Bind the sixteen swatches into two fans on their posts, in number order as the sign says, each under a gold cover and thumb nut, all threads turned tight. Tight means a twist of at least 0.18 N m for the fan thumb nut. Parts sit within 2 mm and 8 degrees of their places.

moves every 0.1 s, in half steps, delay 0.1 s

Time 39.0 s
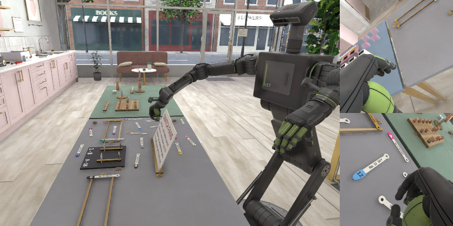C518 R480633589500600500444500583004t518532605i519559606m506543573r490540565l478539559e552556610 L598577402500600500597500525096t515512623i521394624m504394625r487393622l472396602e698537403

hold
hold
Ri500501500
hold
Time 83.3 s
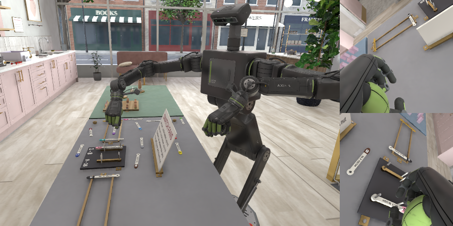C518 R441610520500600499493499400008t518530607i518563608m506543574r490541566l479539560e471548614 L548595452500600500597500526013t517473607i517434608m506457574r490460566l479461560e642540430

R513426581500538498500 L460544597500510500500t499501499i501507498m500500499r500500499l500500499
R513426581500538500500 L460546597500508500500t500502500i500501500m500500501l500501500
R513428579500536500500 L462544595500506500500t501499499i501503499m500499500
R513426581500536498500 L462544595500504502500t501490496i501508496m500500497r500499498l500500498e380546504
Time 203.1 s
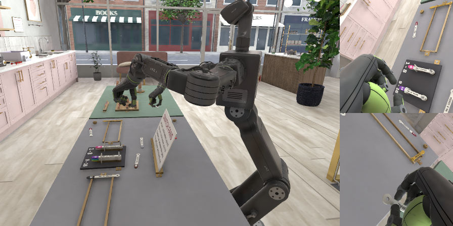C518 R481622633506599491418500443001t517534606i519557608m506543567r490541560l479540554e569557648 L460576481499600500583500445008t517470607i518436608m507457574r490460566l478461560e529537408

R504496502496488498500
R504498500
hold
hold
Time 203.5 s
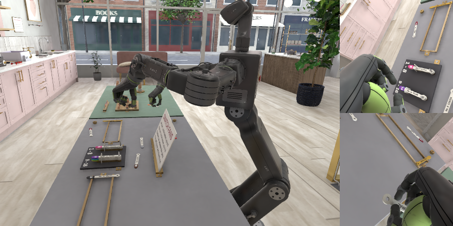C518 R481622634507599490421500438001t517534606i519557608m506543567r490541560l479540554e567558647 L460576480499600500583501445008t517470607i518436608m507457574r490460566l478461560e529537408

hold
hold
R502498502
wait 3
B500500502
B500499507
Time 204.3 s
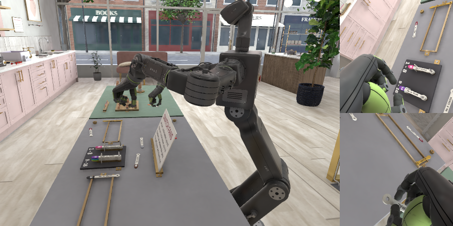C518 R481622634507599490421500438001t517534606i519557608m506543567r490541560l479540554e567558647 L460576480499600500583500445008t517470607i518436608m507457574r490460566l478461560e529537408

B500497516
B500495526
B500493536
R504498502 B501492543
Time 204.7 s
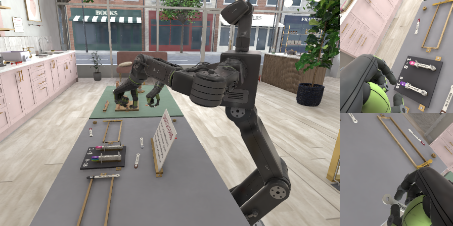C518 R475622628508599490425500434001t517534606i519557608m506543567r490541560l479540554e559558647 L463576474499600500586500450008t517470607i518436608m507457574r490460566l478461560e538537405

B501491551
B501490557
B501489564
B501488570
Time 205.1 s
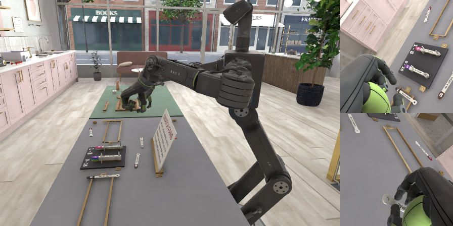C518 R462622613509599492436500423001t517534606i519557608m506543567r490541560l479540554e540558643 L474576458499600500593500464008t517470607i518436608m507457574r490460566l478461560e561537402

B501487574
B501486579
R502498502500498502500 B502485581
B502485581
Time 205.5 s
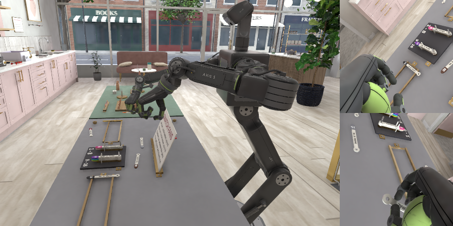C518 R447622586511599494456500410001t517534606i519557608m506543567r490541560l479540554e516558633 L495576438499600500599501486008t517470607i518436608m507457574r490460566l478461560e592537403

R502500502500500500500 B501486581
B501486582
B501486581
B502486578
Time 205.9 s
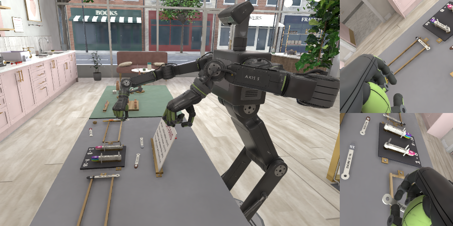C518 R438622555512599497479500402001t517534606i519557608m506543567r490541560l479540554e494558617 L520576423500600500599500510008t517470607i518436608m507457574r490460566l478461560e623537412

B501487574
R500498502 B501488568
B501489562
B501490556
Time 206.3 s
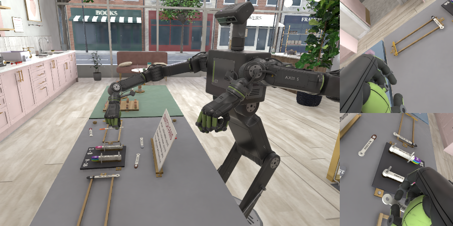C518 R437622526512599500501500400001t517534606i519557608m506543567r490541560l479540554e478558599 L545576415500600500595501532008t517470607i518436608m507457574r490460566l478461560e647537426

B501491549
B500493540
B500495532
B500496523
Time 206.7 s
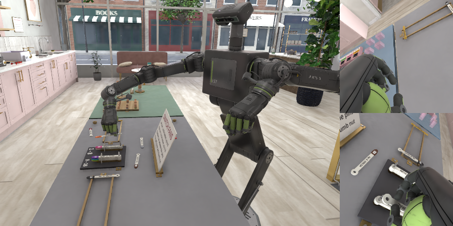C518 R440622507512599501515500401001t517534606i519557608m506543567r490541560l479540554e471558587 L562576413500600499590501544008t517470607i518436608m507457574r490460566l478461560e661537436

B500497514
hold
hold
hold
